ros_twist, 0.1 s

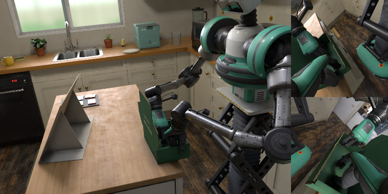R 370 -51 879, 8 -1 -100, -5 100 -1, 26, tips 15 26 124, 24 68 126, 7 67 125, -10 40 66, -22 39 59. L 332 98 897, 0 24 -97, -3 97 24, 4, tips 16 -42 123, 23 -61 125, 6 -61 123, -10 -45 58, -22 -41 52. Base. Camera 603 919 1516, -16 -91 -39, -98 20 -8

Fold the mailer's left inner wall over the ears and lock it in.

right_twist: {linear: {x: 0.000, y: 0.000, z: 0.000}, angular: {x: 0.00, y: 0.00, z: 0.00}}
right_gripper: {position: 0.031}
right_thumb: {thumb_x: 0.000, thumb_y: 0.000, thumb_z: 0.000}
right_index: {index_x: 0.000, index_y: 0.000, index_z: 0.000}
right_middle: {middle_x: 0.000, middle_y: 0.000, middle_z: 0.000}
right_ring: {ring_x: 0.000, ring_y: 0.000, ring_z: 0.000}
right_little: {little_x: 0.000, little_y: 0.000, little_z: 0.000}
left_twist: {linear: {x: 0.000, y: 0.000, z: 0.000}, angular: {x: 0.00, y: 0.00, z: 0.00}}
left_gripper: {position: 0.000}
left_thumb: {thumb_x: -0.050, thumb_y: 0.238, thumb_z: 0.151}
left_index: {index_x: -0.005, index_y: -0.061, index_z: 0.041}
left_middle: {middle_x: -0.017, middle_y: 0.012, middle_z: 0.023}
left_ring: {ring_x: 0.000, ring_y: 0.000, ring_z: 0.000}
left_little: {little_x: -0.005, little_y: -0.015, little_z: -0.014}
cmd_vel: {linear: {x: 0.000, y: 0.000}, angular: {z: 0.00}}
